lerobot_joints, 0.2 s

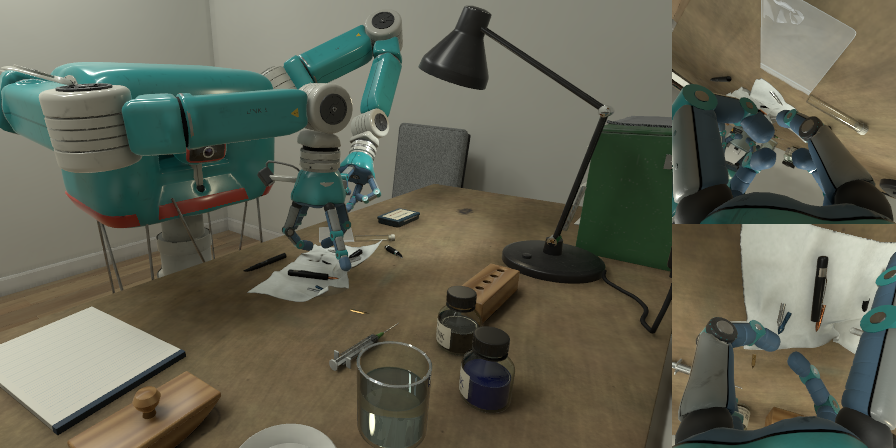R joints 88 26 -67 79 86 -96 0, 493 -46 72, -3 -4 -100, 35 94 -5, 15, tips 0 -14 111, 94 0 110, 0 14 111, -90 0 113. L joints 125 76 -147 137 -126 0 -152, 359 191 65, 20 -64 -74, -22 71 -67, 6, tips 0 0 123, 20 0 91, 0 -19 91, -19 0 91. Torso joints 309. Camera 930 -500 315, -63 72 -31, 75 66 -1
{"right_j1.pos": 88.1, "right_j2.pos": 26.0, "right_j3.pos": -67.5, "right_j4.pos": 79.2, "right_j5.pos": 85.6, "right_j6.pos": -96.4, "right_j7.pos": 0.4, "right_grip.pos": 12, "right_thumb_x.pos": 0.0, "right_thumb_y.pos": -13.8, "right_thumb_z.pos": 110.8, "right_index_x.pos": 94.1, "right_index_y.pos": 0.0, "right_index_z.pos": 110.4, "right_middle_x.pos": 0.0, "right_middle_y.pos": 14.3, "right_middle_z.pos": 111.3, "right_ring_x.pos": -90.4, "right_ring_y.pos": 0.0, "right_ring_z.pos": 113.5, "left_j1.pos": 124.7, "left_j2.pos": 76.3, "left_j3.pos": -147.1, "left_j4.pos": 137.4, "left_j5.pos": -126.1, "left_j6.pos": -0.1, "left_j7.pos": -151.6, "left_grip.pos": 5, "left_thumb_x.pos": 0.0, "left_thumb_y.pos": -0.1, "left_thumb_z.pos": 123.0, "left_index_x.pos": 19.5, "left_index_y.pos": 0.0, "left_index_z.pos": 90.8, "left_middle_x.pos": 0.0, "left_middle_y.pos": -19.3, "left_middle_z.pos": 91.0, "left_ring_x.pos": -19.5, "left_ring_y.pos": 0.0, "left_ring_z.pos": 90.9, "t1.pos": 309.5}

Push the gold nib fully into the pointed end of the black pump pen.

{"right_j1.pos": 88.1, "right_j2.pos": 26.1, "right_j3.pos": -67.6, "right_j4.pos": 76.3, "right_j5.pos": 84.6, "right_j6.pos": -95.0, "right_j7.pos": -11.7, "right_grip.pos": 12, "right_thumb_x.pos": 0.0, "right_thumb_y.pos": -13.8, "right_thumb_z.pos": 110.8, "right_index_x.pos": 97.1, "right_index_y.pos": 0.0, "right_index_z.pos": 107.5, "right_middle_x.pos": 0.0, "right_middle_y.pos": 14.7, "right_middle_z.pos": 111.5, "right_ring_x.pos": -93.7, "right_ring_y.pos": 0.0, "right_ring_z.pos": 110.5, "left_j1.pos": 124.7, "left_j2.pos": 76.3, "left_j3.pos": -147.1, "left_j4.pos": 137.3, "left_j5.pos": -126.1, "left_j6.pos": -0.1, "left_j7.pos": -151.6, "left_grip.pos": 5, "left_thumb_x.pos": 0.0, "left_thumb_y.pos": 0.6, "left_thumb_z.pos": 123.5, "left_index_x.pos": 19.9, "left_index_y.pos": 0.0, "left_index_z.pos": 90.8, "left_middle_x.pos": 0.0, "left_middle_y.pos": -19.8, "left_middle_z.pos": 91.4, "left_ring_x.pos": -19.9, "left_ring_y.pos": 0.0, "left_ring_z.pos": 90.8, "t1.pos": 309.5}
